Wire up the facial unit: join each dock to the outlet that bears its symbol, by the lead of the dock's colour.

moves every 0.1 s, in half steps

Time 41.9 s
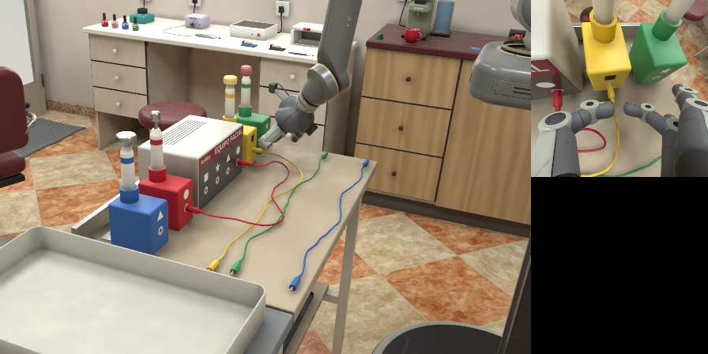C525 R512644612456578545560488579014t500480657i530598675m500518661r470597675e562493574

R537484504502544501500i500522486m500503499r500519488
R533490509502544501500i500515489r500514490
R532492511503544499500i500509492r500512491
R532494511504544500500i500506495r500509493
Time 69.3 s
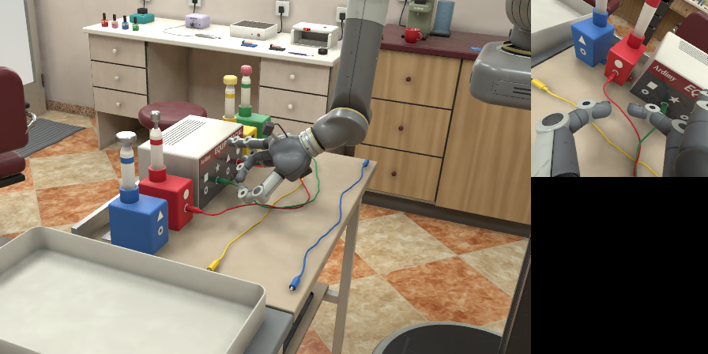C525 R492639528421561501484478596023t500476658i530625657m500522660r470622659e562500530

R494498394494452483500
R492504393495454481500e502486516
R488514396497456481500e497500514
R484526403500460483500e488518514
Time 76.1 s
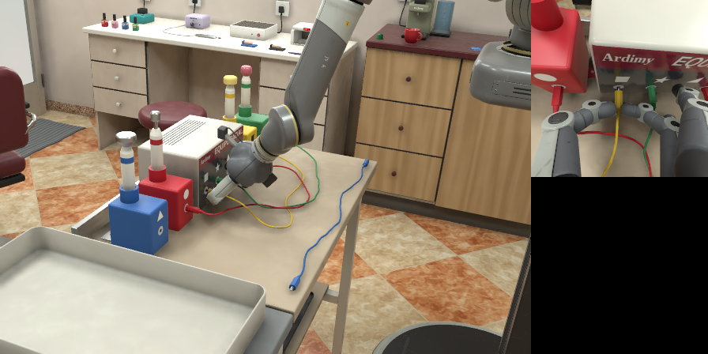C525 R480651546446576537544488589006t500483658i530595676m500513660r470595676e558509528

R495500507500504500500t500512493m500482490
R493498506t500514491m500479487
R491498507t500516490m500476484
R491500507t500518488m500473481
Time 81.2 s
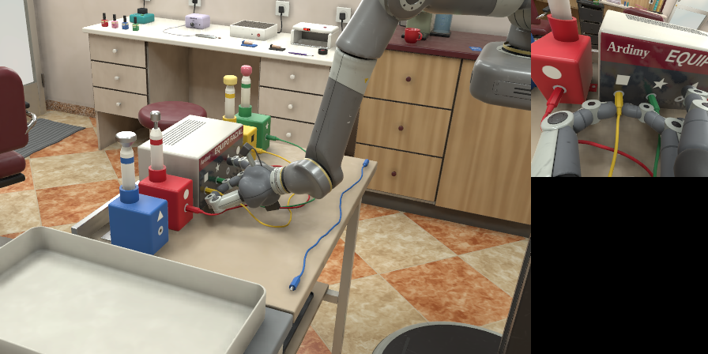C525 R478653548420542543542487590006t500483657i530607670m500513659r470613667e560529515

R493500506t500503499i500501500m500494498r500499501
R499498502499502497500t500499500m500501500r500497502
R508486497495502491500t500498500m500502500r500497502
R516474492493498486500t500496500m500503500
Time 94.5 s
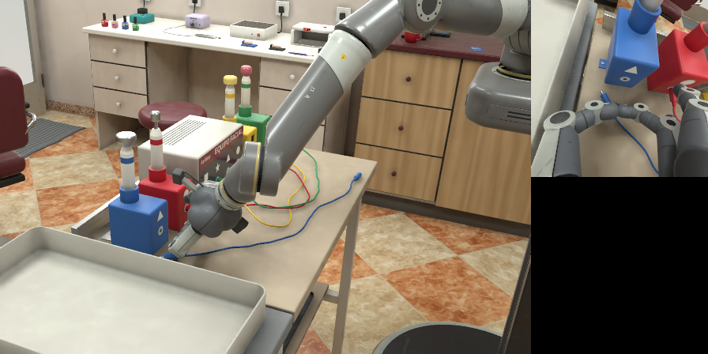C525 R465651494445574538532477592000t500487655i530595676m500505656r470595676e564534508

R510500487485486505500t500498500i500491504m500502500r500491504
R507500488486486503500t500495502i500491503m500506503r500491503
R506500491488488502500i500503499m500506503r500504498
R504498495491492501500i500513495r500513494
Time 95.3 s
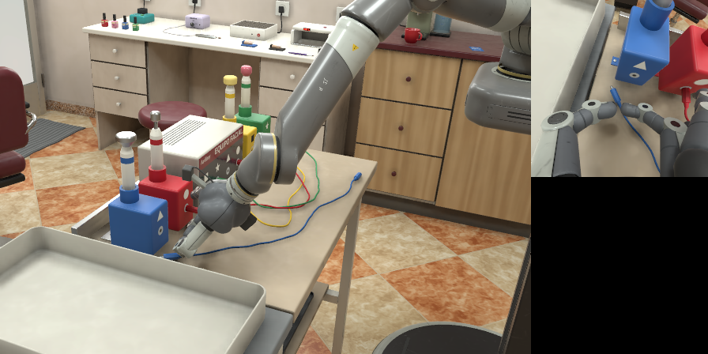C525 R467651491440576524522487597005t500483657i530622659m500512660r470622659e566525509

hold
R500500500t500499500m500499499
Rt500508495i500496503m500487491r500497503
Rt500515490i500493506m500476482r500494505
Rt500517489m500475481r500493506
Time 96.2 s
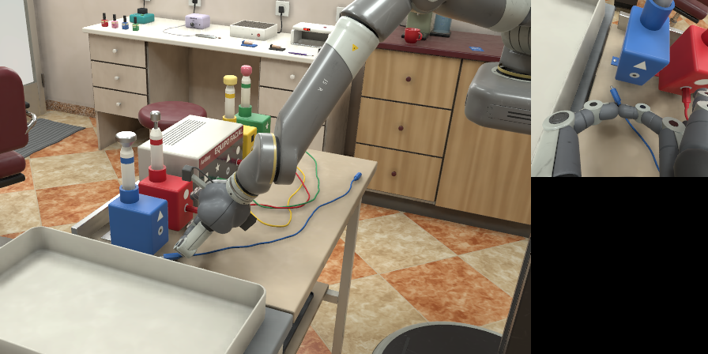C525 R467651491440576524522487597002t500484655i530622659m500510656r470621659e566526509

Rm500514504
Rt500495501m500505502
Ri500501499m500501501
R497502501t500501500m500499500
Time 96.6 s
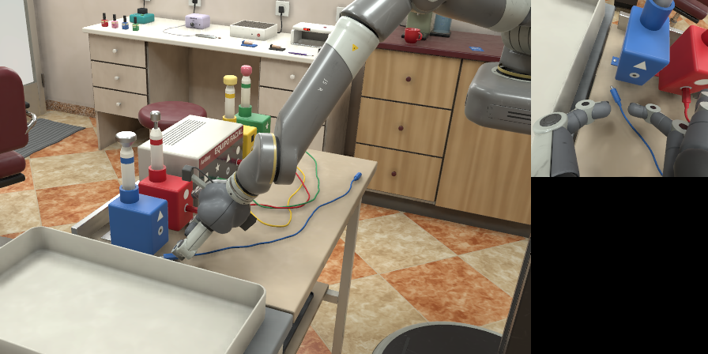C525 R467651491440576524522487597025t500474657i530624657m500523660r470625657e566525509

R488514502499500502500
R481526503
R479534504
R481536505t500504501m500495500
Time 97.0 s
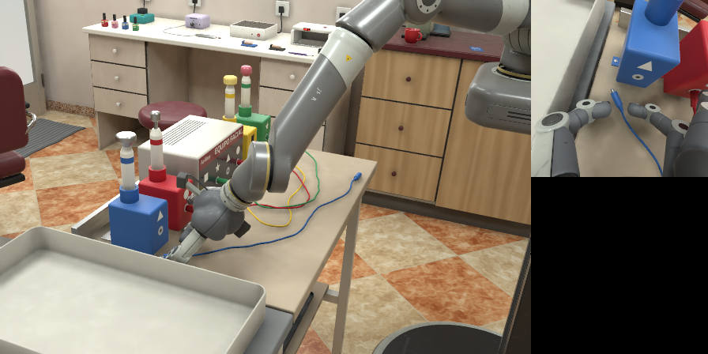C525 R463656492440576524523487597023t500476657i530625657m500523660r470626655e564532509

R488534504
R493526501t500504500m500495500
R496512500t500504500m500495500r500498502
Rt500503500m500495500
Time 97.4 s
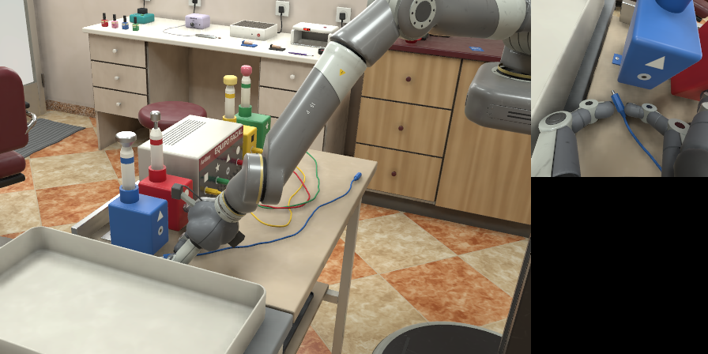C525 R461661492440576525523487596014t500480658i530626655m500517660r470625656e563537510

Rt500503500m500495500
Rt500499499m500499499
Rt500501498i500496504m500496497r500497503
Rt500503498i500494506m500495497r500495504
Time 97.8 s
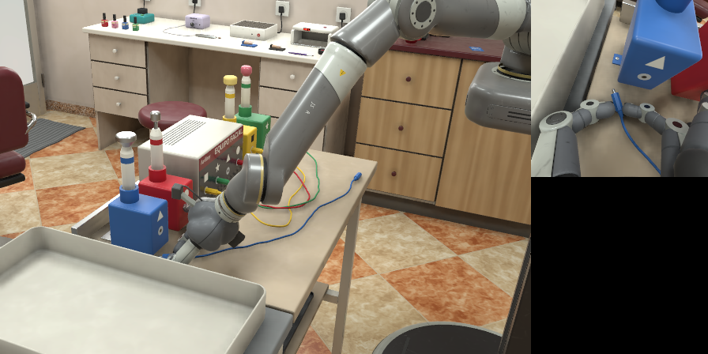C525 R461661492439576525523487597010t500481658i530627655m500515660r470625657e563537510

Rt500503499r500495505
R502504501i500495504m500497500r500496503
Ri500495504m500497499r500497502
Rt500503499i500495505m500496499r500497502
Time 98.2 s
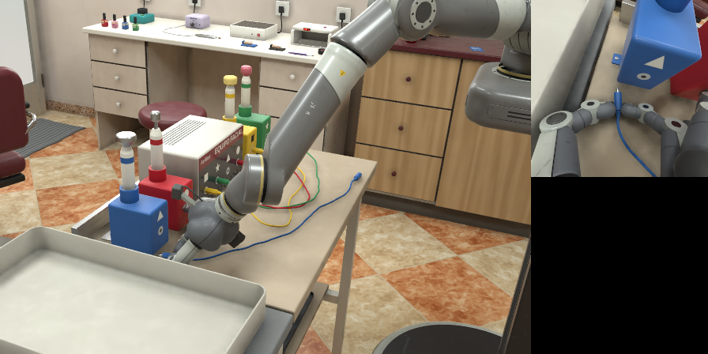C525 R461661492440576525523486596007t500482657i530625656m500512659r470619662e563538509

Rt500504499i500493506m500495498r500497502
Rt500505498m500494497r500497502
R500502500i500493506m500493497r500497503
R501490498t500506497i500493506m500491496r500497503
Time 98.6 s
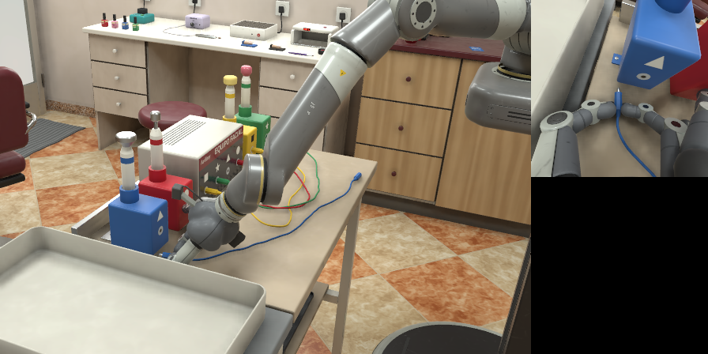C525 R461661492440576525523486596006t500482657i530623658m500512659r470617663e563537509

R504470500i500493506
R517444496502502501500t500507497m500490495
R532432491507508499500m500489494
R544444488515514495500t500508496i500499500m500488494
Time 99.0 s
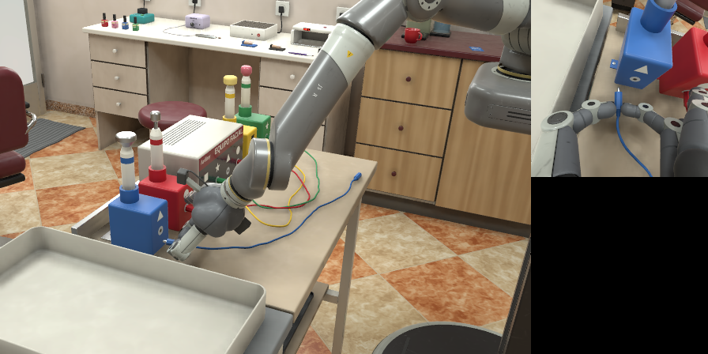C525 R465651491440575528525485596006t500483658i530616665m500512660r470614665e565528509

R542466493522518494500t500509495i500501499m500487493
R525488502523520492500i500499500m500486493
R507504509520518493500t500510495i500496503m500485492r500499500
R491514518516516493500
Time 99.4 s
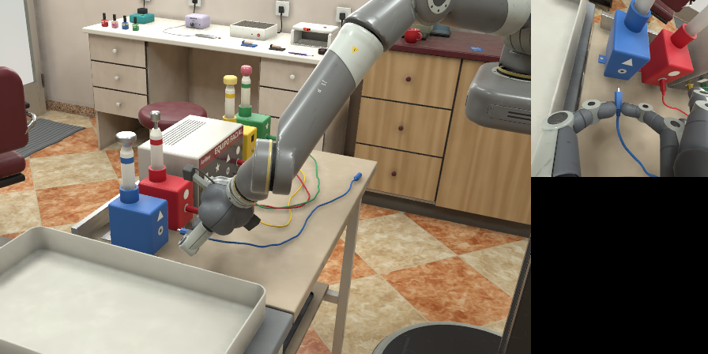C525 R471647492449572546536469588006t500483658i530614665m500512660r470614666e566532505

R482518517513512495500t500511494i500495503m500484491r500498501
R481522516510508496500i500495503m500483490r500493504
R482522512505504498500t500511493i500493504m500482489r500492505
R488512508503502499500i500492505m500483490r500492505
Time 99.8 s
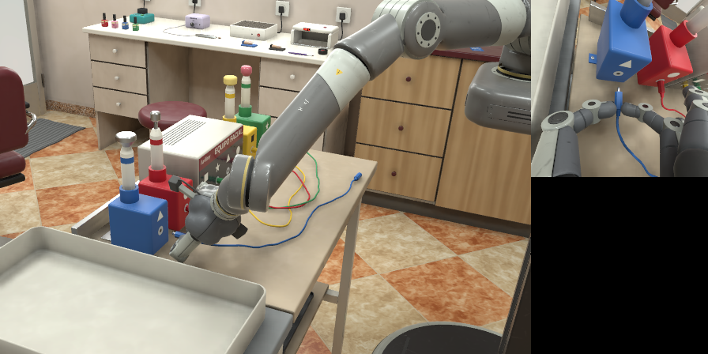C525 R467651495455570555541462583006t500483658i530609669m500512661r470610668e564546505

Ri500492505r500492505
Ri500492504r500492505
Rr500492504
hold
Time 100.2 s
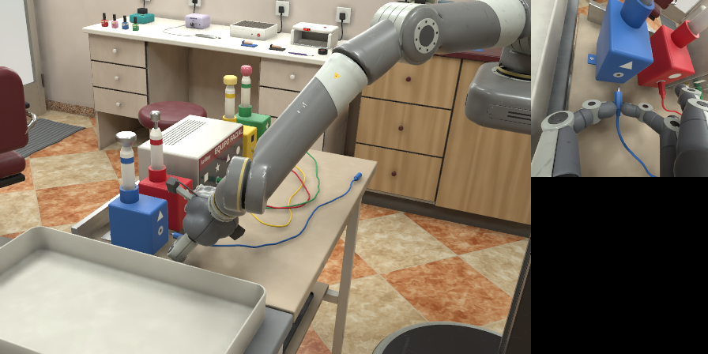C525 R466652496455570555541461582006t500483658i530599674m500512661r470600674e564548505

Ri500497501
Ri500497501r500498501
hold
R497498501
R484498507
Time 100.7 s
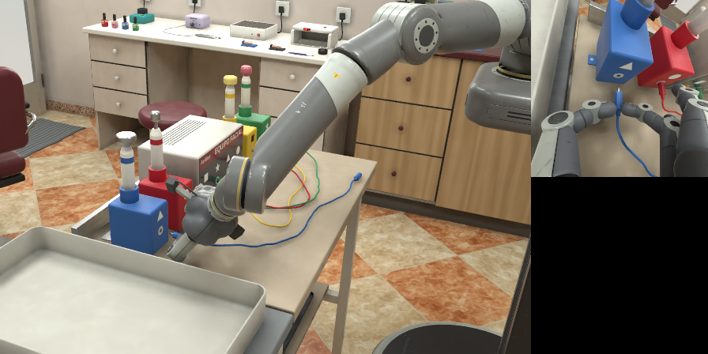C525 R466651496455570555541461582006t500483658i530595676m500512661r470595676e564548505

R471498512500502500500
R474498511
R484500507
R490498504499500502500
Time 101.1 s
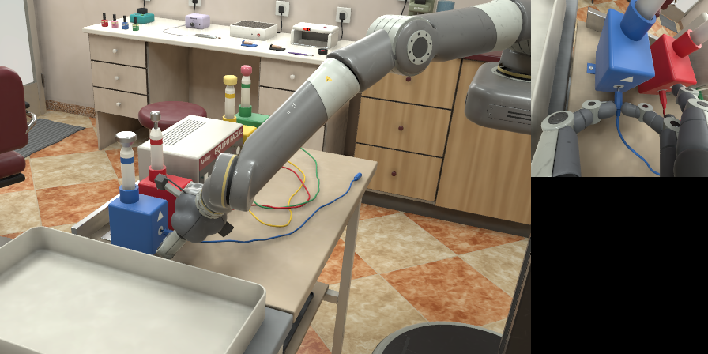C525 R461651498456570556542461582006t500483658i530595676m500512661r470595676e563554507

R492500503
hold
Rt500512493m500482489
Rt500514491m500479486
Rt500516490m500476484
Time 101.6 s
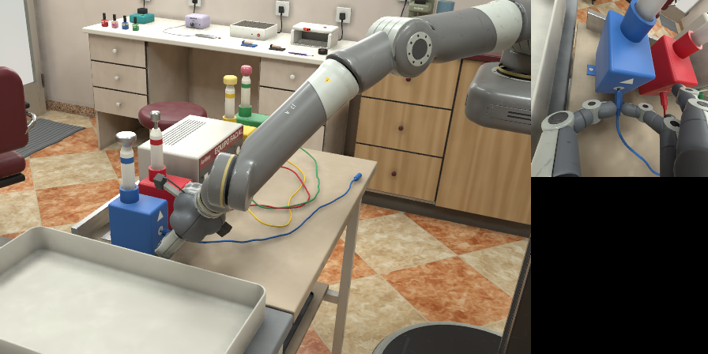C525 R460651498455570556542462582006t500483658i530595676m500512661r470595676e563554507

Rt500518488m500473481
Rt500520487m500470478
R499498502t500521485m500469476
R498498504t500522485m500467475
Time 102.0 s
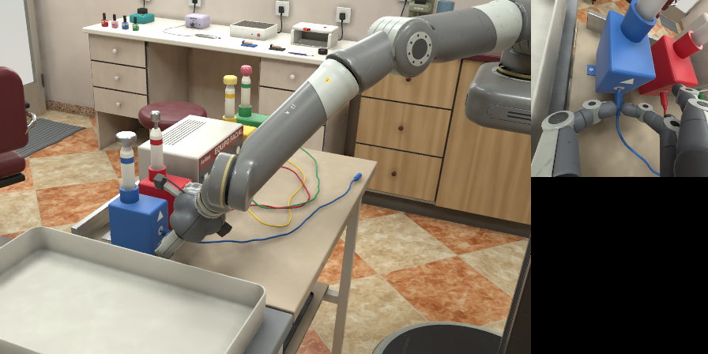C525 R460651498455570556542462582005t500483659i530595676m500512661r470595676e563554507

R496496505t500522484
R495496507m500466474
R493498506
R491498507
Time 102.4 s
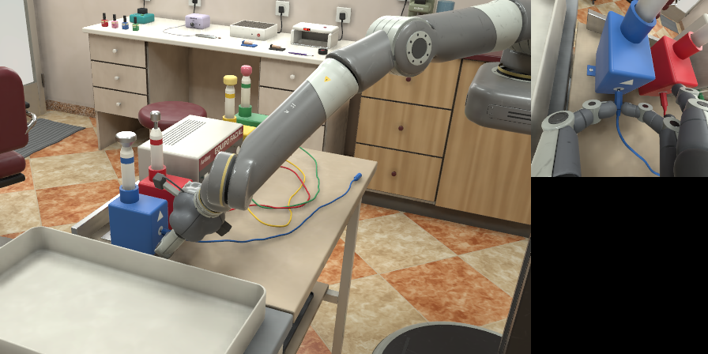C525 R460651498455570555542462582005t500483659i530595676m500512661r470595676e563554508

hold
hold
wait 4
R496498505t500516489m500475483
R498498504502500501500t500505497m500492496
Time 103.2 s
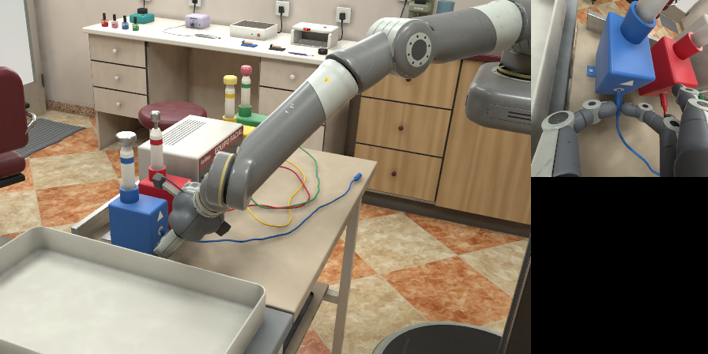C525 R460651498455570556542462582005t500483659i530595676m500512661r470595676e563555508

R500500504509496510500t500499500m500501500
R503504503518492518500t500497500m500502500
R504506500521490522500t500496500m500504500e525516460
R505508498521488522500t500495500i500502499m500506500r500502499
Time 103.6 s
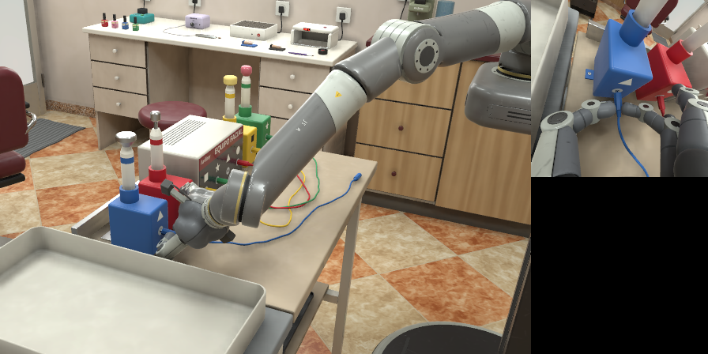C525 R460651499446558560543457580009t500481658i530595676m500514661r470595676e566556503

R507508499521488522500t500497500i500514493r500515492
R506506500523488522500i500517491m500503499r500519489
R506506500523486522500i500520488r500519488
R506506500520486519500i500517488r500516489
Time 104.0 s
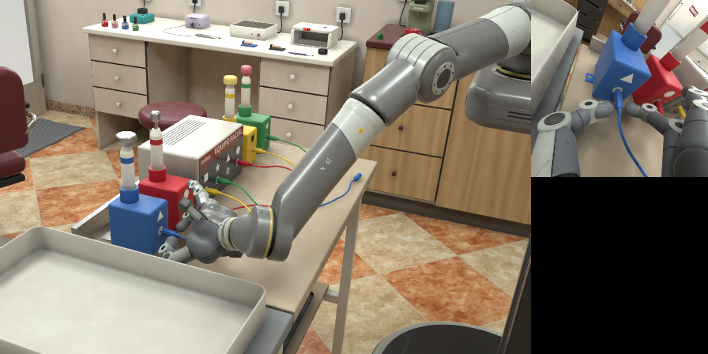C525 R461652499432538562542451576016t500479658i530611668m500518660r470612667e572562496

R504504500513492512500t500501500i500513490r500512491
Rr500508494
Ri500504496
Rr500501499
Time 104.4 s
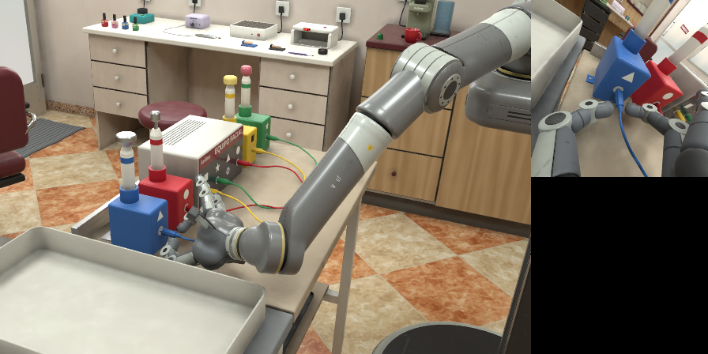C525 R461653499428531562542449575016t500479658i530623658m500518660r470624658e574565494

Rr500501499
Ri500501499r500502498
Ri500501500
hold
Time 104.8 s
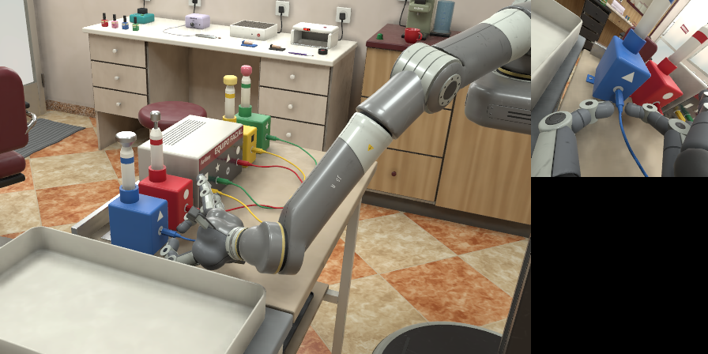C525 R461653499428531562542449575015t500479658i530625656m500518660r470623659e574565494

R499500502500498500500t500504500m500496500
R500500504500492500500t500505500m500495500
R502500505500486500500m500495500
R503500503t500504500m500495500
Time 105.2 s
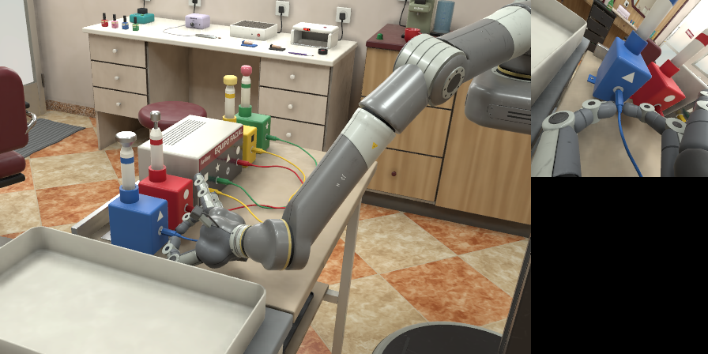C525 R461653499424531557537449578007t500483658i530625657m500514660r470622659e574561493

R501500503t500499500m500498500
R497496501498504495500t500502498i500499501m500495497r500501499
R493494501496506490500t500504497i500497502m500493496r500499500
R488494504496506490500t500504498i500497503m500495497r500499501
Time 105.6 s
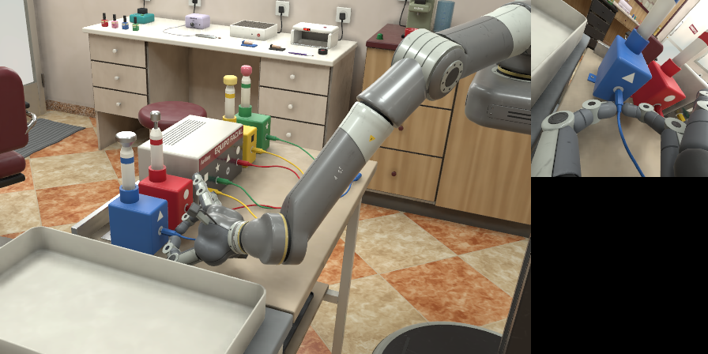C525 R461652499427535558537449578006t500483658i530622659m500513660r470620661e573559494

R484496507i500497502m500494497
R481498510i500495504m500493497r500501499
R482500512t500504498
Ri500496503
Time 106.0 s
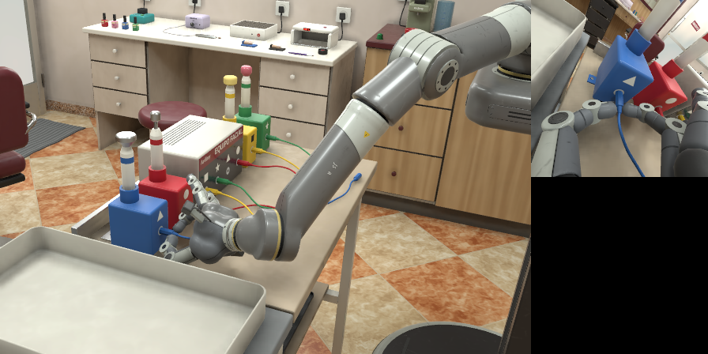C525 R460652499428537558537449578007t500484657i530618662m500514659r470620661e572559495

R488498508i500497502m500492497r500498501
Rt500505498i500497502m500491497r500497502
Rm500490497r500496503
Rt500506498r500496503
Ri500498501m500489496
Rt500505498i500499501m500491497
R493498506t500502499m500497499r500501499
R497500501t500499500i500501499m500501500
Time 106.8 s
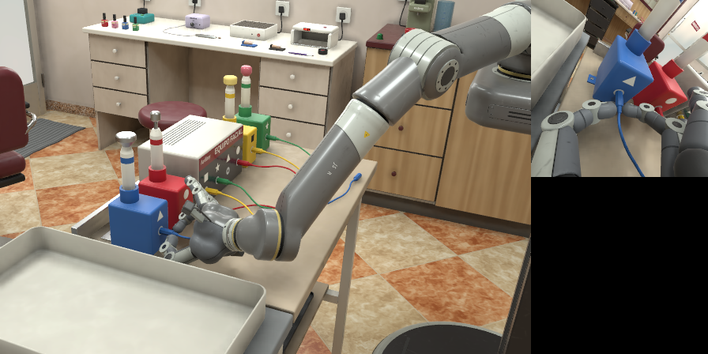C525 R460652499428537558537449578007t500483657i530614665m500514659r470614665e572559495

R502500501t500498500m500502500
R506498500t500496500m500504500r500501499
R508488497496506494500t500495500m500505500
R515476495492514488500
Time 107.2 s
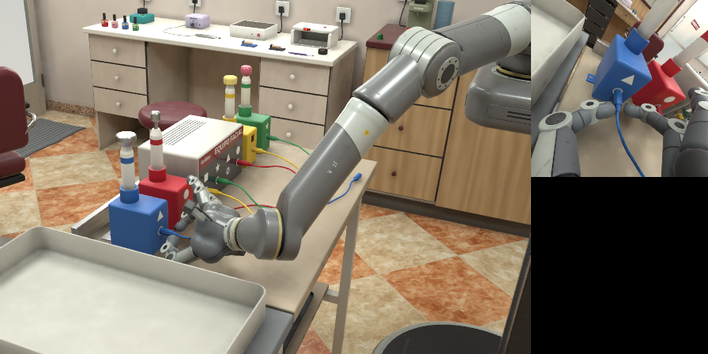C525 R461652499429538559537449578013t500480657i530614664m500517659r470616664e571557495

R540464503488524487500i500505497m500503501r500504497
R568462519486532488500t500498501i500506496r500507495
R584464543485540494500i500507495r500507495e504420502
R591472568487544499500i500505496r500505496e505426504
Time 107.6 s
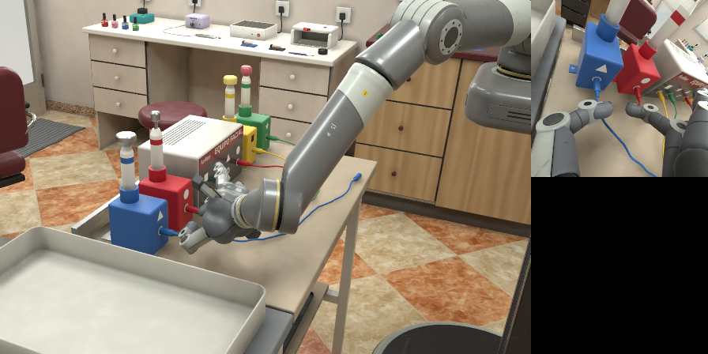C525 R474644504446550568550454573019t500478657i530620661m500520660r470622659e571542496

R591480578488544502500m500501500e506432507
R590482582490544504500i500503498r500501499e504438512
R592486583491544505500r500501499
R593490583491542505500r500501499
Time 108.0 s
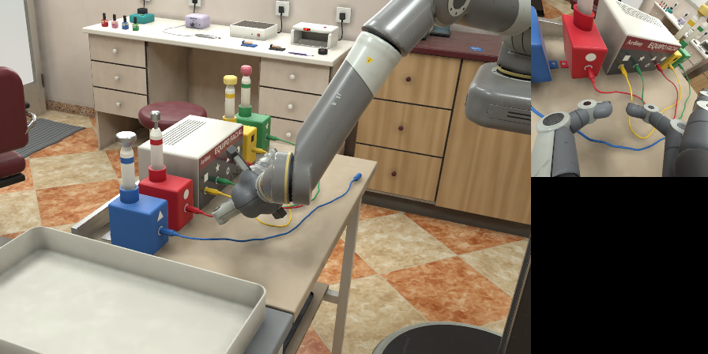C525 R492641519465554576570461560020t500477658i530625657m500520660r470624658e573527498

R594492582491540505500
R595494580491538505500
R597496579490538504500i500502498e494448541
R597496579490538504500e490448552
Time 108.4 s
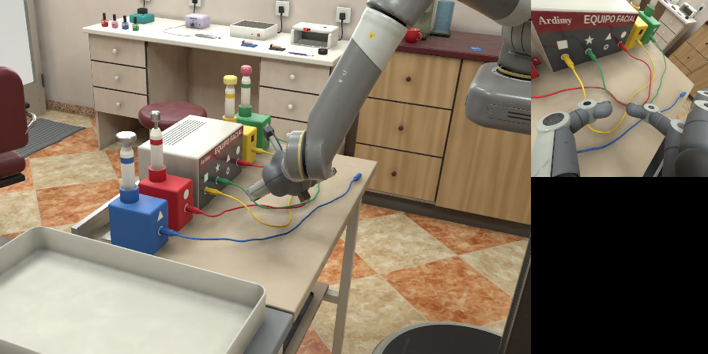C525 R515639538486560579587470538020t500477658i530623659m500521660r470625657e573514504

R597498581490536504500
R597500579490536504500
R597502579490536504500
R594506582490534504500
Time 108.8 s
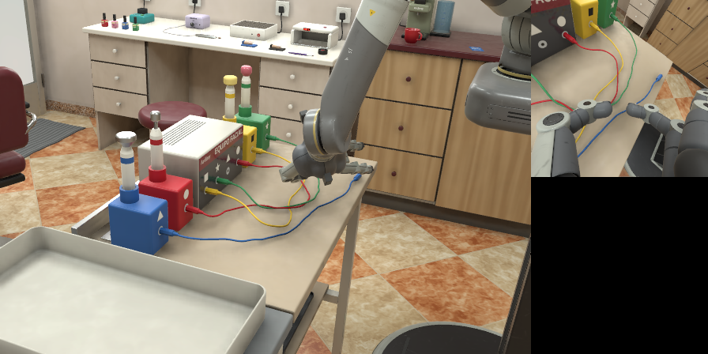C525 R534639553501565576595476519020t500477658i530623659m500521660r470625657e573503514

R593510585491534507500
R588516586491534507500
R581522587491532507500
R571528585491528507500
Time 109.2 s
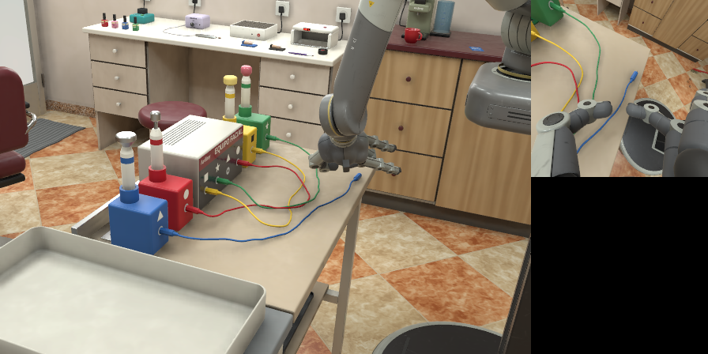C525 R556643574517572567598483494020t500477658i530623659m500521660r470625657e572498523

R557530577493524506500
R544530566495520507500
R531528551496514505500
R519524538497510503500
